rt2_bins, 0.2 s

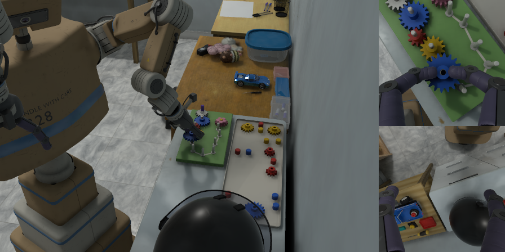R 344 -278 357, 0 0 -100, 0 100 0, 126, tips 0 -74 146, 0 74 147. L 348 310 51, 8 52 -85, 99 -15 0, 13, tips 0 17 130, 0 -13 131. Base. Camera 921 -544 856, -45 66 -60, 83 56 0

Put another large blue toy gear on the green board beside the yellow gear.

0 128 128 128 128 128 128 0 128 128 128 128 128 128 128 128 124 128 128 127 255 128 128 128 128 128 128 128 128 128
